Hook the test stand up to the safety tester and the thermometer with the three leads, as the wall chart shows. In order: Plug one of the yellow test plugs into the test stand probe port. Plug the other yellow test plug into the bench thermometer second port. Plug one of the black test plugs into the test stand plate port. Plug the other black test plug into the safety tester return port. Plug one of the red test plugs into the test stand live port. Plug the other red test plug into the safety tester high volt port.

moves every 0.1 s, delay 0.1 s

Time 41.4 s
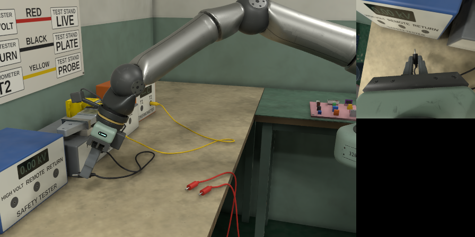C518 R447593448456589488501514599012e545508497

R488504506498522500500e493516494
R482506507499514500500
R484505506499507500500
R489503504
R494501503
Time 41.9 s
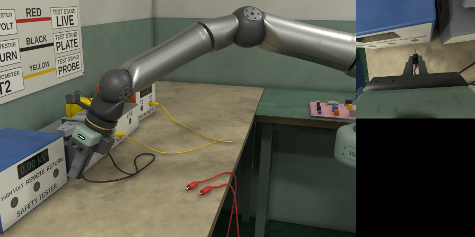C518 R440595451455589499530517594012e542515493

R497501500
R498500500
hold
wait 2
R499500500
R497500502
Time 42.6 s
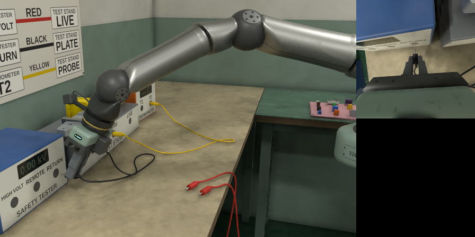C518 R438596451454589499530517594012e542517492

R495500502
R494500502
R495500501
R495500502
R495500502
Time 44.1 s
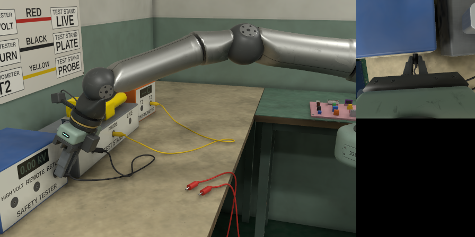C518 R432596453456590498530516594012e539525487

hold
R497500501
R501500499
R502500499
R502500500
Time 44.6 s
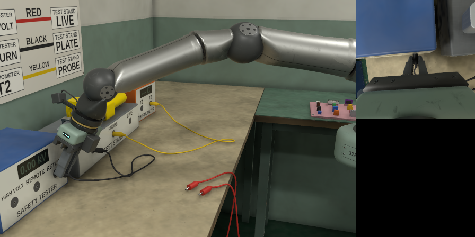C518 R432596453455589499530517594012e540524489

hold
hold
R500500500500500500500
hold
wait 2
R501500500500500500518
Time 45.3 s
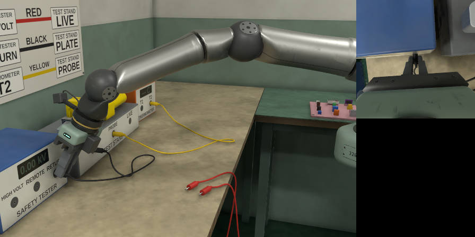C518 R432596453454589498529517594012e540523489

hold
hold
hold
hold
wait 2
R510487500500499500500
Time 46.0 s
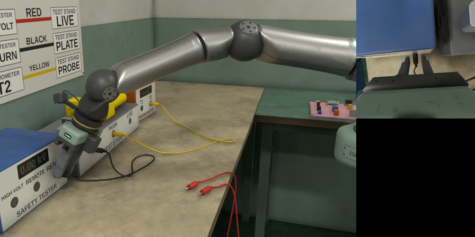C518 R432596453454589498529517594030e540523489

R522476501501497499500
R538478504502488499500
R551491505503479499500
R560498509504474499500
R562501508505472499500
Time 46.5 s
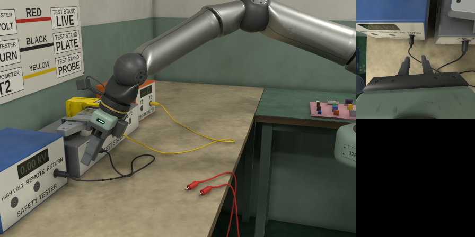C518 R451588455455589492508513599030e547507503

R562503508505472499500
R562504508504472499500
R563504508504472499500
R563504508504472499500
R562504508503472500500
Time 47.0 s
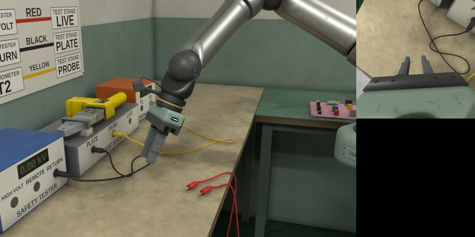C518 R485589460463591479457504590030e563494525

R559505508502472500500
R549507505502476500500
R535509501502482500500
R518509496501489500500
R505508495
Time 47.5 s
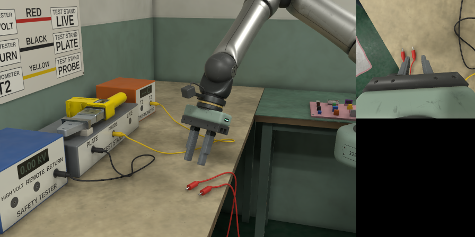C518 R510593462473591470424500565030e575492540

R499507496
R498503498
R499501499
hold
hold
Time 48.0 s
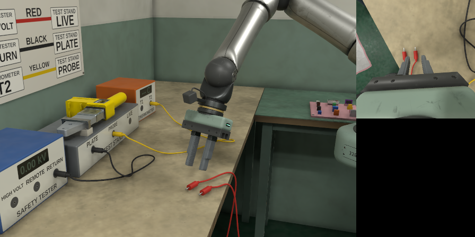C518 R510595461474591469423500564030e574494539

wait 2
R498511497
R496521495500501500500
R496523495
R498518498
R500513499
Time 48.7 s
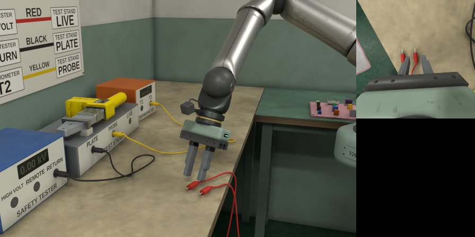C518 R509602459474591469423500564030e569497537

R500508499
hold
hold
R500499500500500500470
R500500500
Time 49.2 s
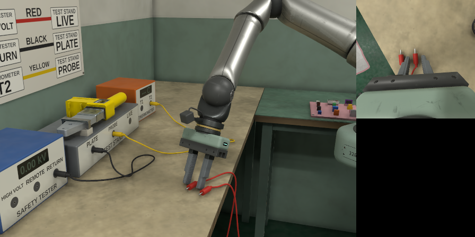C518 R508606459474591469424500564030e567499536

hold
hold
hold
hold
hold
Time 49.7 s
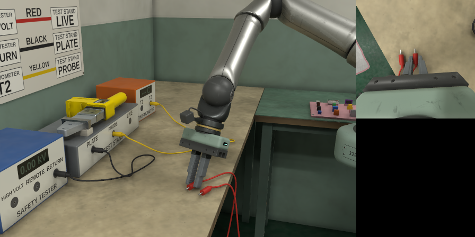C518 R508606459474591469424500564013e567499536

hold
R499484504500502500500
R496469512500505500500
R489471531501511501500
R481481549501518501500
R478487559501522501500
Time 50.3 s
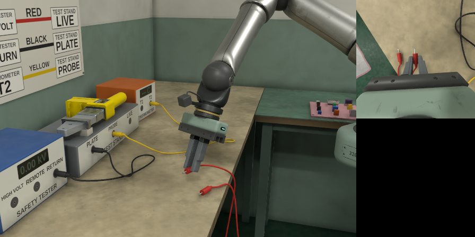C518 R506597466471591472430499571013e573493539

R477490562501522501500
R478492562500522501500
R478495563500523500500
R478497563501523500500
R478498562501523500500
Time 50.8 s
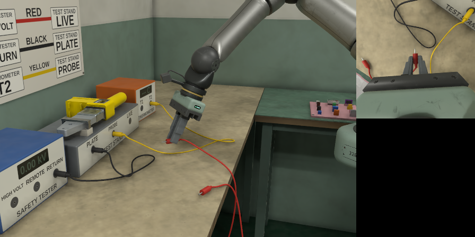C518 R494591499461591487465498594013e583490545

R479500563500523500500
R479503562500522500500
R479505562501522500500
R479506560502522500500
R477508548501517500500
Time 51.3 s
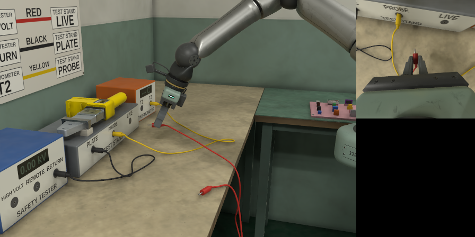C518 R482592534460592505508498600013e583494548

R476508534501511500500
R480506519501506500500
R486503508
R492502503
R495501501
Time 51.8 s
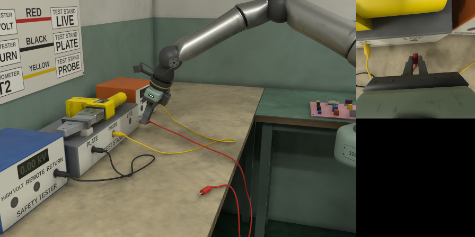C518 R471595550462592513527497596013e576504548

R497501500
hold
hold
hold
hold
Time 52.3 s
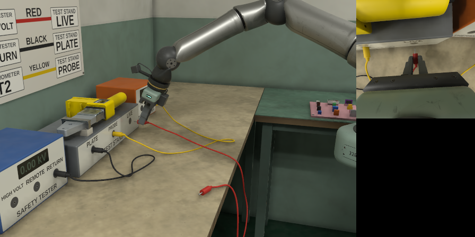C518 R470596551462592513526497596013e575505547

hold
hold
hold
hold
R499500500
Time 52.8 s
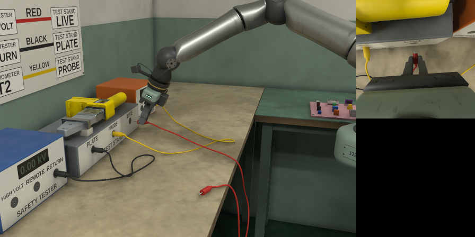C518 R470596551462592513526497596013e575505547

R497500500
R495500500
R495500501
R495500502
R495500502
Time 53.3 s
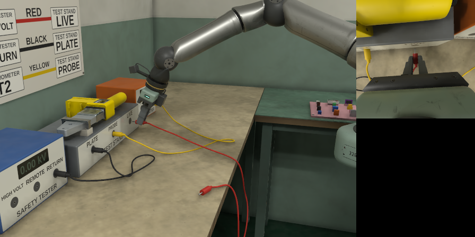C518 R468596551462592513526497596013e573506547

R494500501
R494500501
R494500501
R493501501
R493501501
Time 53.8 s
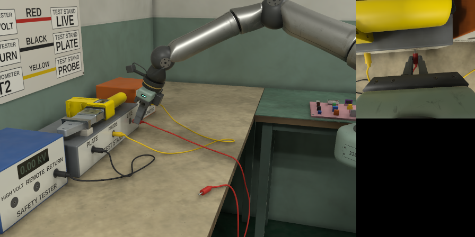C518 R466596552462592514527497596013e572508546

R493501501
R492501502500500501500
R491501502
R489501502
R492501502
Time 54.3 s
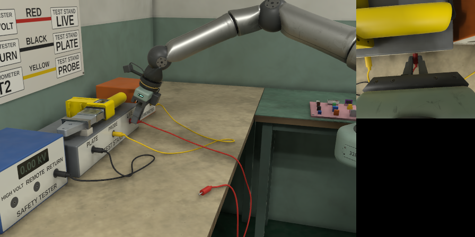C518 R463596552463592513527497596013e570510546

hold
hold
hold
R497501500
R502501499
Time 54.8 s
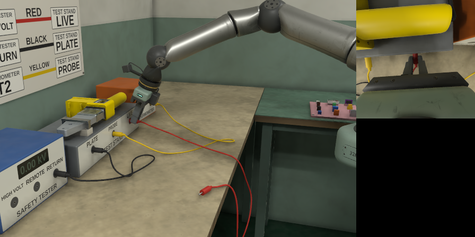C518 R463596552463592513527497596013e570511545

R503501499
hold
hold
hold
hold
R500500500500500500500
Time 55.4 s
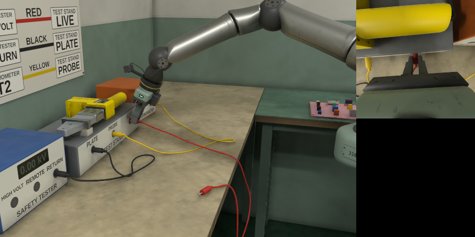C518 R463596552461591514527497596013e571509546

hold
hold
hold
R501500500500500500517
hold
hold
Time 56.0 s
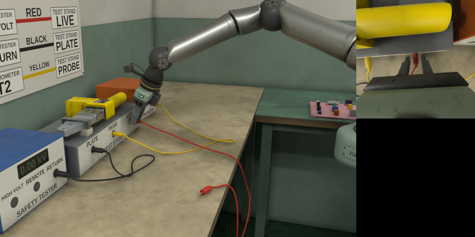C518 R464596552461591514527497596030e571509546

hold
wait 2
R508487495500499499500
R517475487500497499500
R524477471499491501500
R528490455498484502500
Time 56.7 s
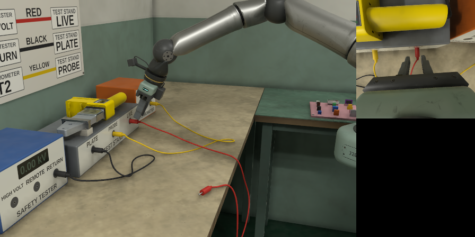C518 R469589548461591512523497597030e574504546

R530496446499481503500
R530498443499480503500
R530501443499479503500
R531502443499479503500
R531502443499480502500
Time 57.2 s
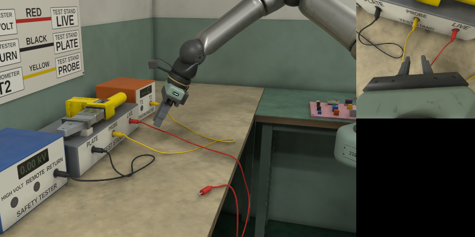C518 R485588519454589495487498599030e585491548

R531502443498480502500
R531502443498480502500
R532503443499480502500
R532504443499480502500
R532504444498480502500
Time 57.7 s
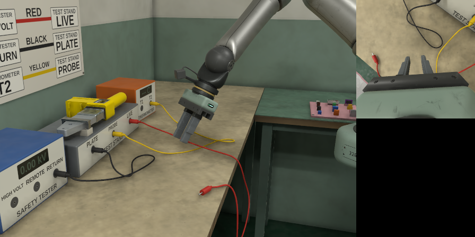C518 R502589488456587477451498587030e588486545

R532504444498480501500
R530505446498481501500
R523508454498484501500
R515509464498488501500
R506509477498493500500
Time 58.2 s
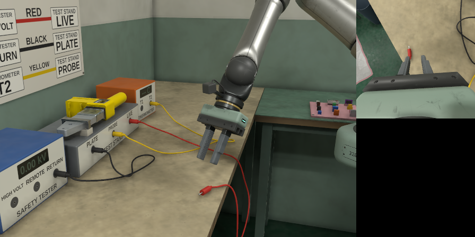C518 R517592460464584460425499566030e582487541

R500508488
R498505495e493503496
R498503498
R499502500
R500501500
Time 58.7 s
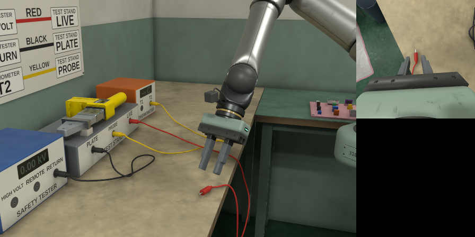C518 R517595455466584458423500563030e577490539

R500500499
hold
hold
hold
R498510497500501500500
R496520495500503500500
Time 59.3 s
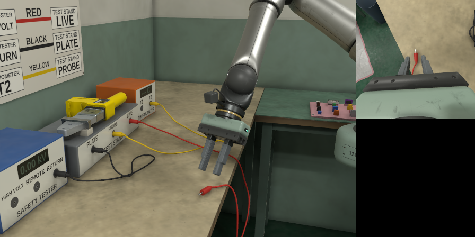C518 R517595454466584458423500563030e577490539

R495522495
R497519498
R499513499
R500508499
hold
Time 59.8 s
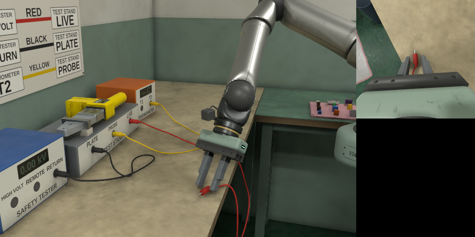C518 R516605453464584459424500565030e570502542

hold
hold
R500500500500500500470
hold
hold
hold
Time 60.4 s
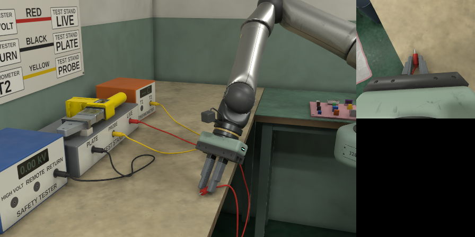C518 R516606452464584459424500565013e570504542

hold
hold
R497485498500502500500e503481491
R490471496499505499500e505467483
R473471488498512495500e495476477
R455480480496519493500e481496473
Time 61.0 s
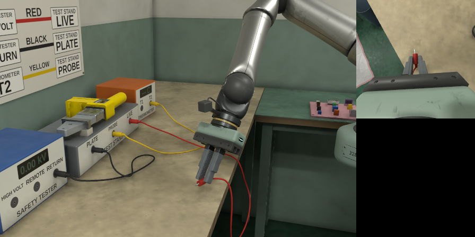C518 R512598451463584460429502570013e571496539

R446486474495523493500e473508471
R444489475494525494500e471513470
R442493475493525496500e471515468
R442495474491525498500e472517466
R442497474490525499500e474519465
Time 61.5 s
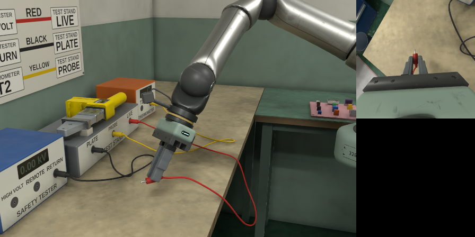C518 R483591437458585468466518592013e558500523

R441499475489525500500e476521463
R441501474487525501500
R441502474486524503500
R441504475485523504500
R443507477484522505500
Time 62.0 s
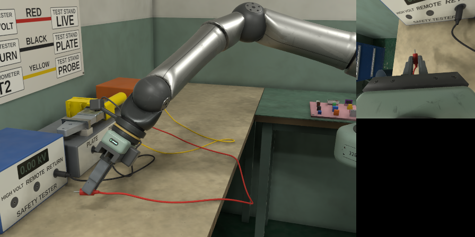C518 R451591423443577471509541591013e545513502

R450508485487516504500
R460507494492509503500
R473506501496505503500
R484504503499502502500
R492502503
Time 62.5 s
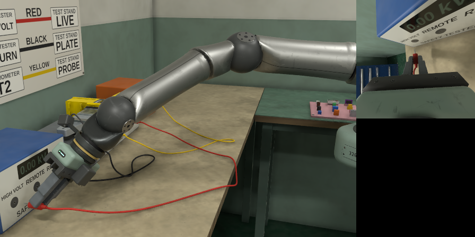C518 R429595417434569472525556579013e539530486

R495501502
R498501501
R499501501
hold
hold
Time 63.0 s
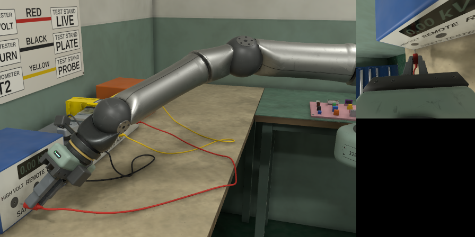C518 R428595418433569472525556579013e538532485

hold
R499500501
R497501502
R496501503
R495501502
R494499502e500502495
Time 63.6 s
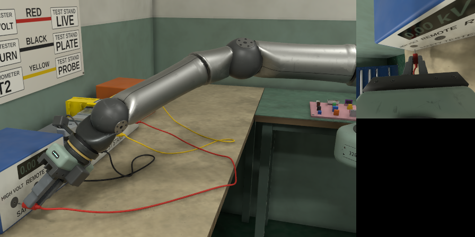C518 R426596419434569472525556579013e538533484

R494499501e500500493
R495499501e500499493
R495500502e500500494
R494500503e500501494
R493501503e500502492
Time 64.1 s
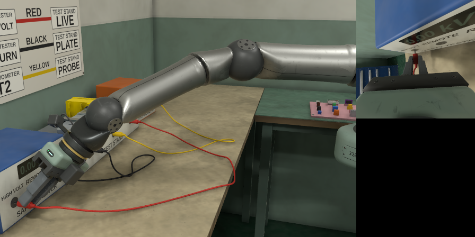C518 R424595419434569472525556579013e538534481

R493501503e500501491
R493501503e500502491
R492502504e499504490
R490501504e499505488
R490501504e500504489
